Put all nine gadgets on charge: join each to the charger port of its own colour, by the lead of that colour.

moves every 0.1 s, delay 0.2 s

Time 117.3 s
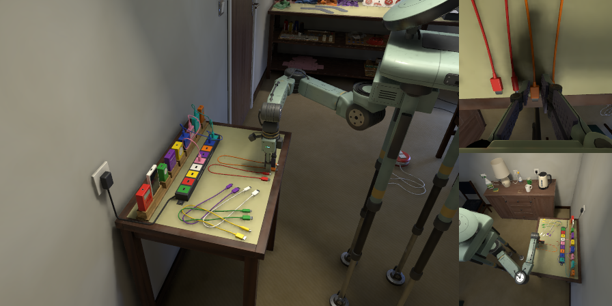C536 R544716524504600500528499596019e574660608

hold
hold
hold
R499492498500500502500
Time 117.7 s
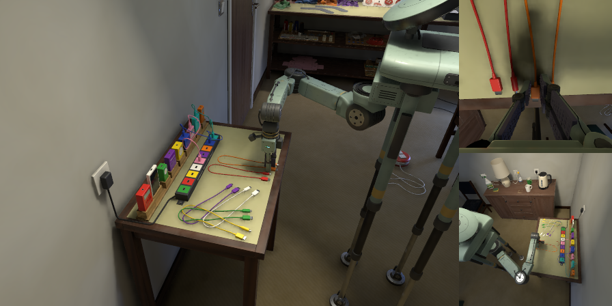C536 R544716524504600500528499596016e574660608

R498482499500500505500
R494474502502499510500
R489472505504499515500
R484476508505500517500e507477502
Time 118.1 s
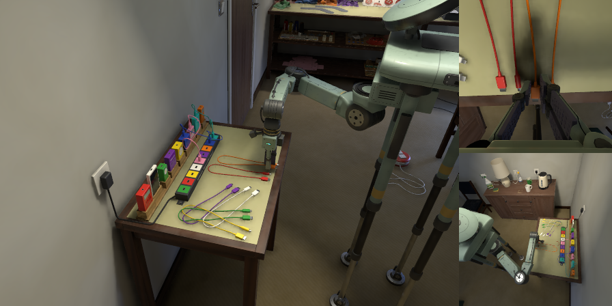C536 R544711523498600500528500596016e574658608

R480481510505500517500e508479502
R478486511505500517500
R477489512505500517500
R477491511505499517500
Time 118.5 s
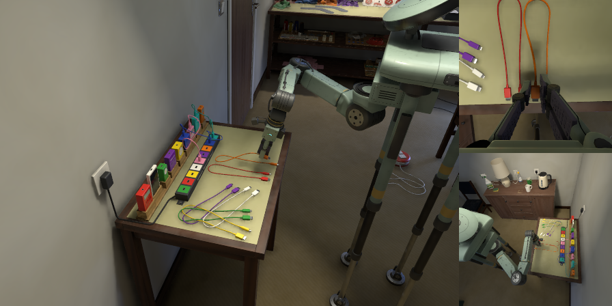C536 R536701527473596507527501596016e577649609

R477491511505499517500
R478491511505500517500
R478490511505500518500
R479490511505500517500
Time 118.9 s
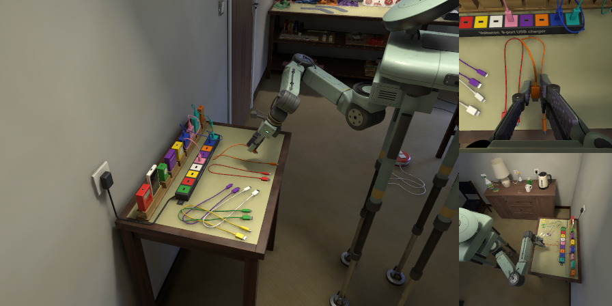C536 R525696532449585513526501597016e580645611

R479491511505500517500
R478491510505499518500e505494502
R478490510505499518500
R478490511505500517500
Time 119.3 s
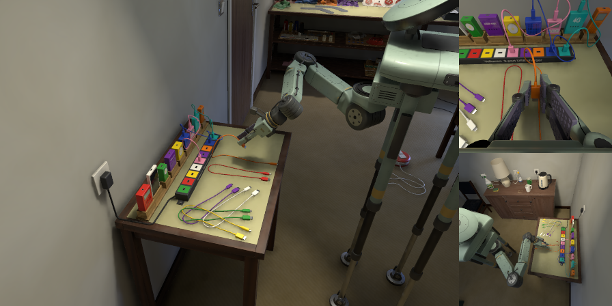C536 R516692536428567518526501597016e582643612

R478492511505500517500
R477496511505500517500
R475499511505500517500
R474504510505499518500
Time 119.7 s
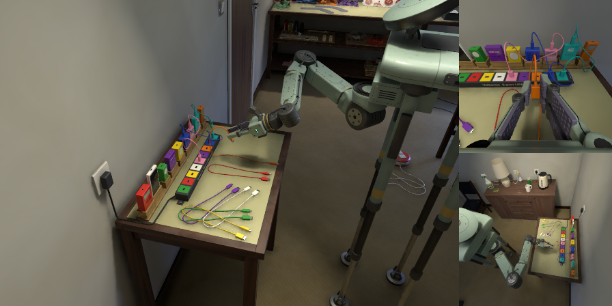C536 R506688541413545522525501597016e583642612

R475509508505499517500
R477514507505500517500
R478517506504500515500
R480517505503499511500
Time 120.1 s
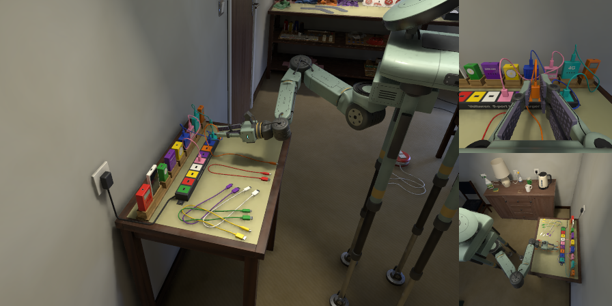C536 R494691545405519524524500597016e580648612

R482516504502499507500
R485512503501500503500
R489509503
R493506502500500500500
